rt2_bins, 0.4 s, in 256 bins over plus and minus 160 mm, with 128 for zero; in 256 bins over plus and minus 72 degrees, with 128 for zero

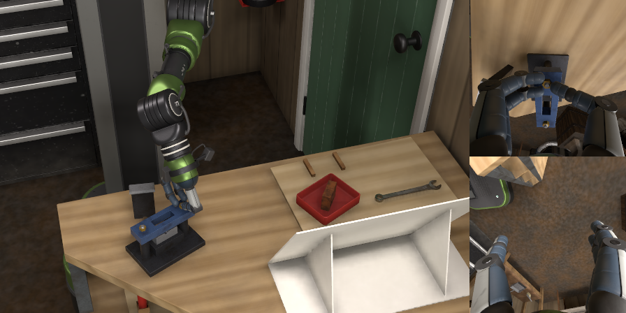R 661 -198 184, 0 0 -100, 100 0 0, 126, tips 0 -75 146, 12 74 147, -12 74 147. L 542 243 100, -1 -1 -100, 77 64 -1, 8, tips 0 12 127, 12 -13 131, -12 -12 130. Base. Camera 1667 448 1285, -74 -6 -67, -8 100 0

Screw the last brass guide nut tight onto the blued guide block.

0 128 128 128 128 128 128 0 128 128 128 128 128 128 128 128 128 127 129 128 128 128 185 247 128 128 129 128 132 128 128 130 128 128 128 128
